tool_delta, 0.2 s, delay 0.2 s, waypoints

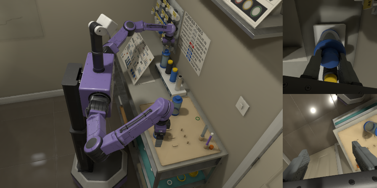R 147 966 660, 0 100 0, -1 0 100, 94. L 295 1159 1651, 0 100 -1, 100 0 9, 37. Base. Camera 1366, 5 72 70, 100 -7 0

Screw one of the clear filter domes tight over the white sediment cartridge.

R500500500 L501500500500500569463 B500500500
